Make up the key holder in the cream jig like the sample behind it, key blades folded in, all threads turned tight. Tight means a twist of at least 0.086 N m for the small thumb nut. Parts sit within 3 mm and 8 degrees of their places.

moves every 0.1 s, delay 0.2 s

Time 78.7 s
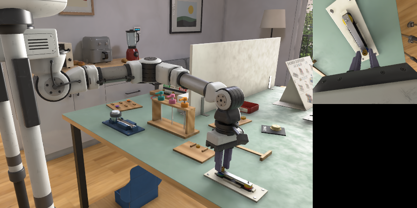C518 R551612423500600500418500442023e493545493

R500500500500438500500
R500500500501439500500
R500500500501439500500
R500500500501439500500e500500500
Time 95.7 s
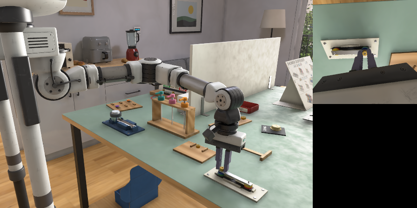C518 R551612423500600500427500568014e493545493

R500501500500561501500
R500501500500561501500
R500500500499561500500
R500500500499558500510
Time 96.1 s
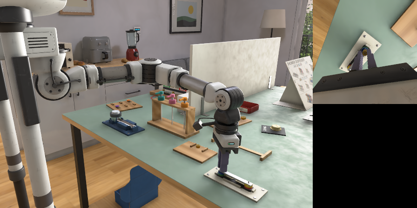C518 R551612423500600500508500600014e493546493

R500500500500537500509
R500500500500514500500
hold
hold
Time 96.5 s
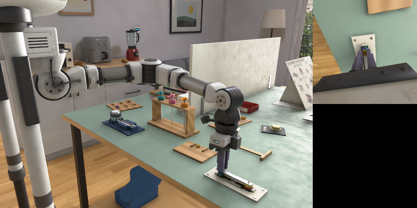C518 R551613423500600500568500574015e493546493

hold
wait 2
R500500500501475500500
R500500500501450500500e500503500
R500500500501439500500
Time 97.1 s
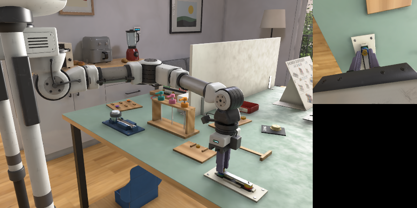C518 R551613423500600500565500576023e493546493

R500501500500439500500
R500500500501439500500
R500500500501439500500
R500499500501438499500
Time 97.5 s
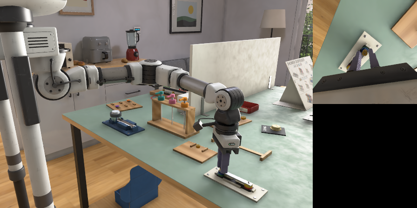C518 R551613423500600500484500599023e493547493

R500500500501438499500
R499500500500439500500
R499500500500439500500
R500500500501438500500
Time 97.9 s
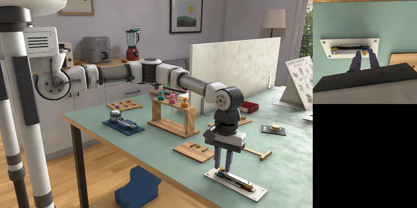C518 R551613423500600500413500549023e493546493

R500500500501438500500
R500500500501439500500
R500500500501439499500
R501500500501439499500
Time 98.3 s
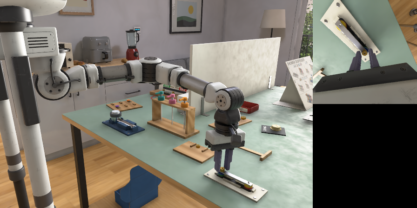C518 R551613423500600500408500462023e493545493

R500500500500439500500
R500500500500438500500e500500500
R500500500501438500500
R500500500501439500500
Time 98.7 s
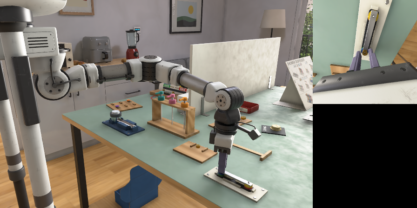C518 R551613423500600500472500404023e493543493

R500499500501443500477
R500500500501463500500
hold
hold
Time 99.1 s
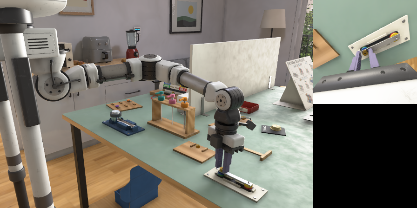C518 R551612423500600500553500415023e493542492

hold
hold
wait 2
R500500500499522500500
R500500500499544500500
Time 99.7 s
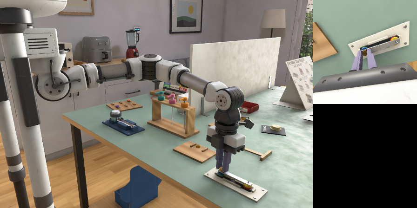C518 R551613423500600500557500418015e493542492

R500500500499553500500
R500500500499554500500
R500500500499555500500
R500500500499555500500
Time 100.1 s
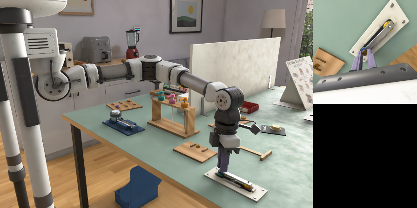C518 R551613423500600500500500400015e493543492

R499500500499554500500
R499500500499554500500
R499500500499554500500
R500500500500554501500
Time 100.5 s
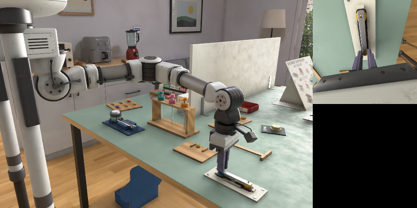C518 R551613423500600500429500430015e493544493

R500500500500555501500
R500500500499555501500
R500500500499555500500
R500500500500555500500
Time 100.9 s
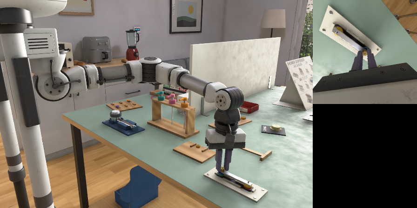C518 R551613423500600500400500502015e493545493

R500500500500555500500
R500500500499551500500
R500500500499533500500
R500500500500513500500
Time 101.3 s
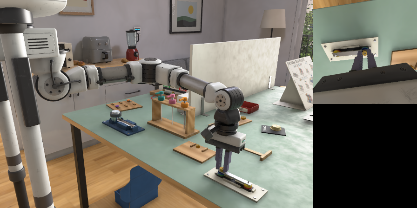C518 R551613423500600500431500572014e493546493

hold
hold
R500500500500515500500
R500500500500527500500
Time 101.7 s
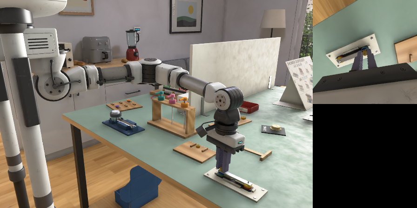C518 R551613423500600500446500584014e493546493

R500500500500521501500
hold
R500500500500502500500
hold
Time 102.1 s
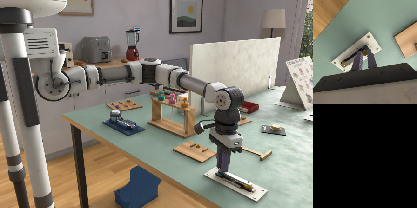C518 R551613423500600500470500595015e493546493

hold
R500500500500514500500
R500500500500527500500
R500500500500521500500
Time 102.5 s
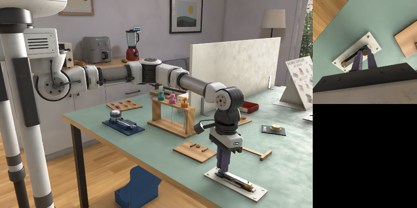C518 R551613423500600500472500596015e493546493

R500500500500508500500
hold
hold
R500500500500514500500
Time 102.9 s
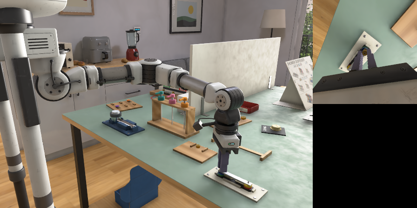C518 R551613423500600500497500600014e493546493

R500500500500526500500
R499500500500521500500
hold
hold
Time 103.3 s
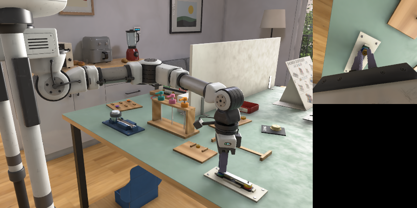C518 R551613423500600500518500598014e493546493

R500500500
R500500500500503501500
R500500500500515501500
R500500500499526500500
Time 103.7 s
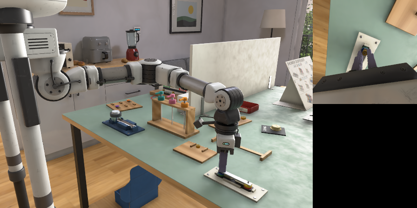C518 R551613423500600500522500598014e493546493

R500500500499521500500
hold
hold
hold
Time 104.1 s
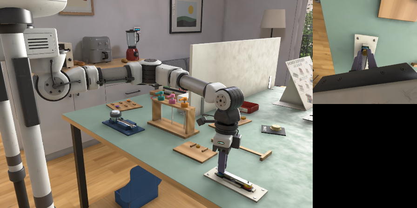C518 R551613423500600500546500589015e493547493

R500500500500500499512
hold
R500500500500500500500
hold
hold
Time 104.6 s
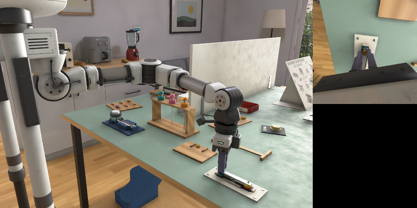C518 R551613423500600500547500588015e493547493

hold
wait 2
R499492503500497500500
R498483507500491500500
R497481515501476500500
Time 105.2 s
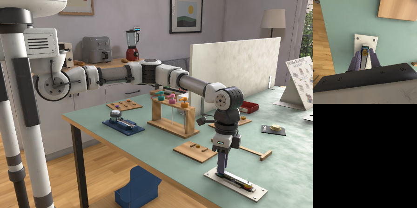C518 R551613423500600500547500588027e493547493

R496485522501460500500
R494490526500452500500
R493493528500451500500e486495522
R493494528501451500500e486497521
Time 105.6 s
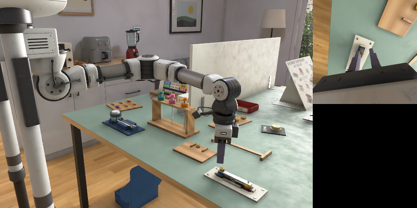C518 R550606429500600500515500599027e490542498

R493495528501451500500
R493497528500451500500
R493498529500450500500
R494498529500450500500
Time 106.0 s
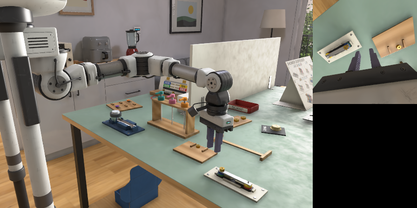C518 R547603441500600500446500584027e485540507

R493498528501451501500
R493499528501451501500
R493501529500451500500
R493503529500451500500
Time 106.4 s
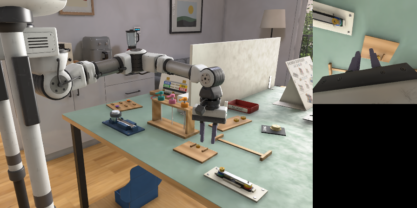C518 R544602453500600500404500527027e478538515

R493505528501451500500
R494509525501450500500
R495514521500453500500
R497516514500468500500
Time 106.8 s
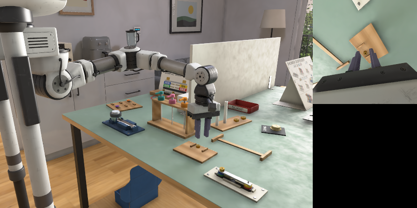C518 R541604466500600500410500456027e470536522

R499514506500484500500
R499508501500494500500
hold
hold
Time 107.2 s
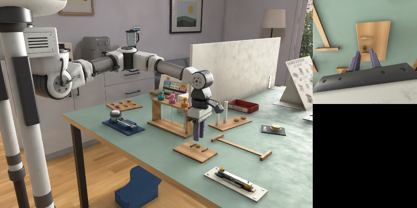C518 R540610472500600500441500419027e467538525

hold
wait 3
R501505500
R501510500
R500514500
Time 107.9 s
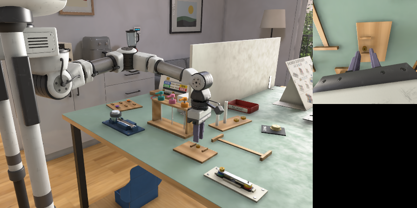C518 R540610472500600500442500418027e467538525

R500516500
R500513500
R500508500501500500473
hold
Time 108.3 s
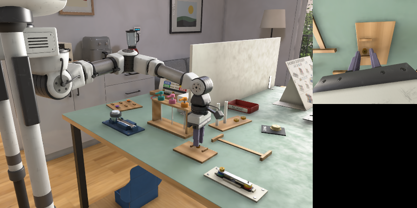C518 R540615472500600499442500418027e468541524

R500501500500500500500
hold
hold
hold
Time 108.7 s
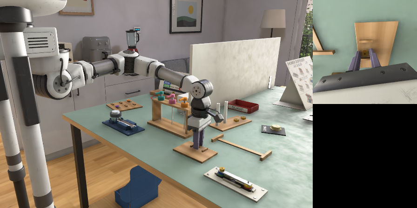C518 R540618472500600500442500418027e468541524

hold
hold
R500489500
R501478498500497500500
R505471489500485500500
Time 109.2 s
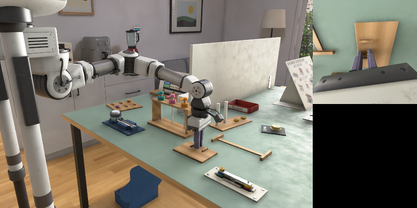C518 R540618472500600500442500418015e468541524

R510470477500470500500
R515476465501458501500
R518484457501452500500
R519491453501449500500
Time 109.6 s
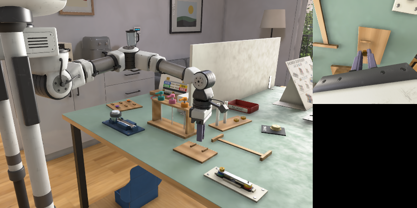C518 R542607467500600500462500408015e470536522

R520495453501448500500
R520498453501448500500
R520499452501448499500
R520501452501448499500
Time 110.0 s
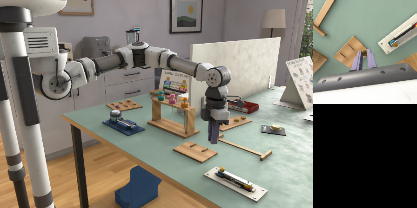C518 R550602448499600500533500406015e483532507

R520502452500448499500
R520504453501448499500
R520505454501448500500
R518510457501451500500
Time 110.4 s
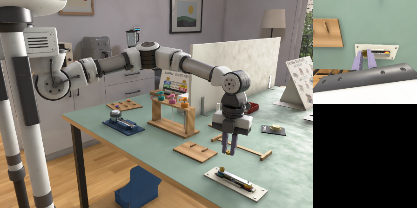C518 R558602427500600500589500454015e493531489

R515514463501456499500
R509515477500471499500
R503514491500486499500
R501509499
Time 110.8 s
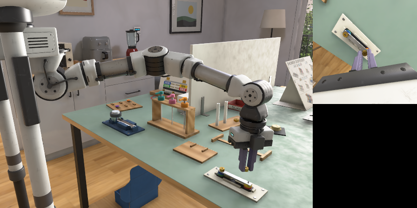C518 R566606409500600501597500523015e500534469

R500503500500499500500
hold
hold
hold
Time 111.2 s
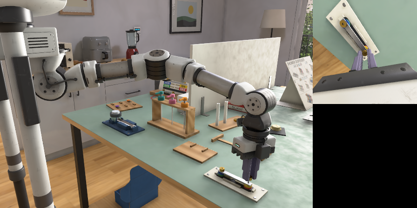C518 R566610406500600500593500536015e500536467

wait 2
R500501500500494500500
R499502500500489500500
R499502500500490500500
R500501500500494500500
R500502500500497500500
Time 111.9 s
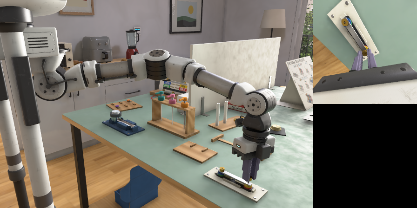C518 R566610406500600500590500543015e500536467

R500505500
R500506500
R500505500
R500503500
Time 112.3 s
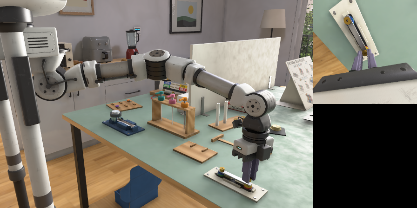C518 R566611406500600500588500548015e500536467

hold
hold
R500502500499525500500
R500501500499549500500
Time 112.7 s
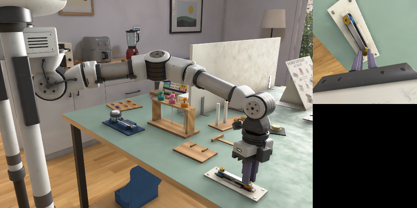C518 R566612406500600500588500548015e501537467

R500501500499560500500
R500501500499562501500
R500501500500562501500
R500501500500562500500
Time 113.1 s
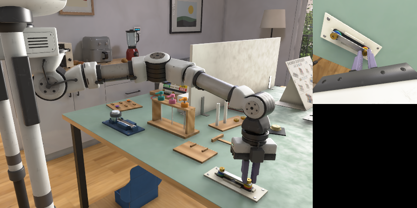C518 R566612406500600500599500483015e501539468

R500501500499562500500
R500501500499561501500
R500501500499561501500
R500501500499561500500
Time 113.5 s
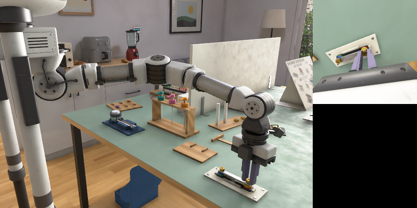C518 R566612406500600500547500412015e501541468

R500501500499561500500
R500501500499562500500
R500501500499562501500
R500500500499561501500
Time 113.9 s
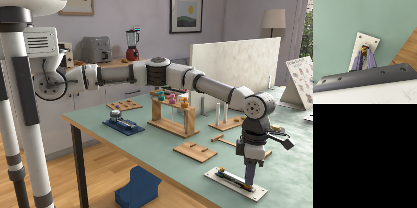C518 R566612406500600500461500408015e501543468

R500500500499561500500
R500500500499561500500
R500500500499561500500
R500500500499561501500
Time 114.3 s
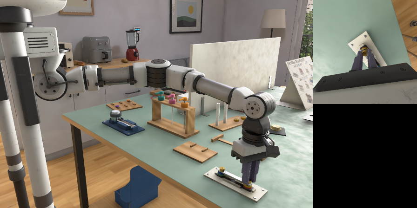C518 R566612406500600500404500473015e501544469

R500500500500561501500
R500500500500561501500
R500500500499562501500
R500500500499562501500
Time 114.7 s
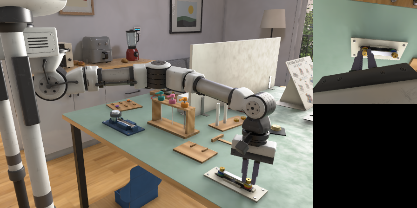C518 R566612406500600500419500558015e501545469

R500500500499561500500
R500500500499561500500
R500500500499561500500
R500500500500557500510
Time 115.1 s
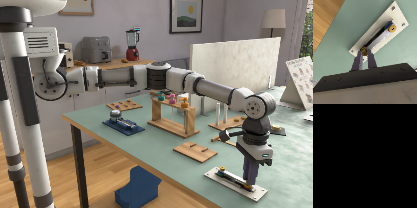C518 R566612406500600500495500600015e501546469

R500500500500537500508
hold
R500500500500502500500
R500500500500500500500
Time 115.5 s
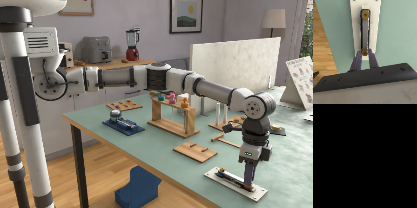C518 R566612406500600500557500582025e501547469

hold
hold
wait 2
R500499500500475500500
R499498500501450500500
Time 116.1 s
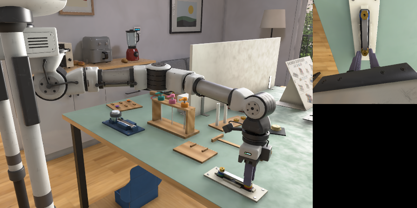C518 R566612406500600500557500582023e501547469

R499498500501440500500
R500500500501439499500
R500500500501439499500
R500500500501439500500
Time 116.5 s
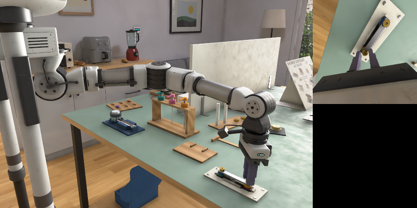C518 R566612406500600500493500600023e501546469

R500500500500439500500
R500500500500439500500
R500500500501439500500
R500500500501439500500
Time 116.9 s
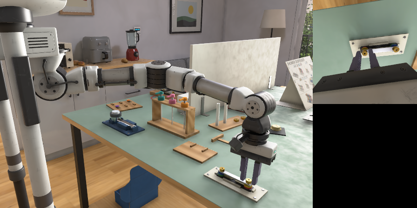C518 R566612406500600500418500557023e501545469

R500500500501439499500
R500500500501438499500
R500500500501438500500
R500500500501439500500
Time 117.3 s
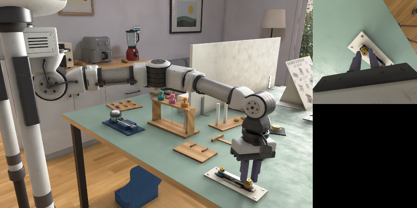C518 R566612406500600500404500472023e501544469

R500500500501439500500
R500500500501439499500
R500500500501439499500
R500500500501439500500
